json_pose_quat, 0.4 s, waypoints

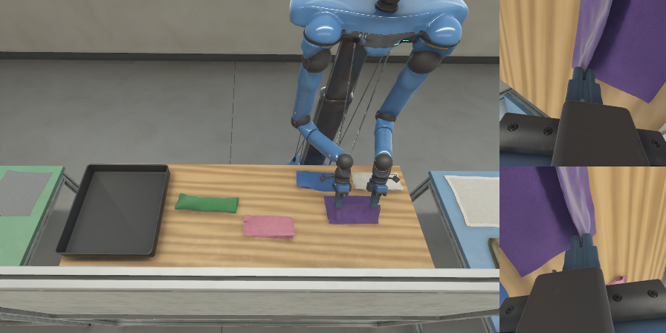R 471 -48 72, 56 0 -83, 83 -1 56, 2. L 472 124 77, 55 0 -84, -84 0 -55, 2. Base. Camera 1029 -481 1278, -54 0 -84, -1 100 1
{"right": {"position": [0.471, -0.048, 0.072], "rotation": [0.206, 0.678, 0.674, 0.208], "gripper": 0.002}, "left": {"position": [0.472, 0.124, 0.077], "rotation": [0.204, -0.676, 0.679, -0.202], "gripper": 0.002}, "base": [0.000, 0.000, 0.000]}

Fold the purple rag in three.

{"right": {"position": [0.438, -0.048, 0.054], "rotation": [0.258, 0.660, 0.656, 0.260], "gripper": 0.004}, "left": {"position": [0.438, 0.123, 0.058], "rotation": [0.257, -0.658, 0.659, -0.258], "gripper": 0.000}}
